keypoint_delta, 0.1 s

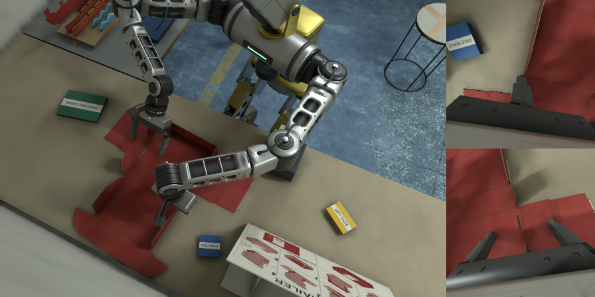R -263 971 488, -32 79 -52, -85 0 53, 108. L -141 936 266, -2 100 -3, -85 0 53, 0. Base. Camera 990, -1 90 43, 100 1 0

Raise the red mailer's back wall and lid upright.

R498518500502500498495499504 L513490521487497479487497479 B500500500
